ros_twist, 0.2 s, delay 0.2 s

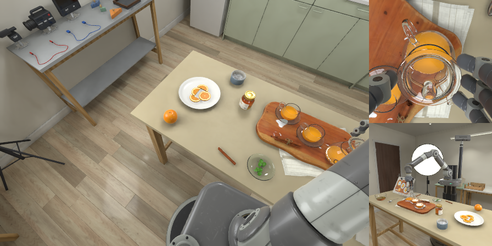R 585 -325 171, -2 -1 -100, -90 -44 2, 87, tips 0 -58 176, 30 43 178, 0 52 178, -30 44 178. Base. Head 28 60. Camera 0 188 828, 45 24 -86, 47 -88 0

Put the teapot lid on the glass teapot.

twist: {linear: {x: 0.004, y: 0.002, z: -0.042}, angular: {x: 0.00, y: 0.00, z: 0.00}}
gripper: {position: 0.072}
thumb: {thumb_x: 0.000, thumb_y: 0.000, thumb_z: 0.000}
index: {index_x: 0.000, index_y: 0.000, index_z: 0.000}
middle: {middle_x: 0.000, middle_y: 0.000, middle_z: 0.000}
ring: {ring_x: 0.000, ring_y: 0.000, ring_z: 0.000}
cmd_vel: {linear: {x: 0.000, y: 0.000}, angular: {z: 0.00}}
head: {pan: 0.00, tilt: 0.00}
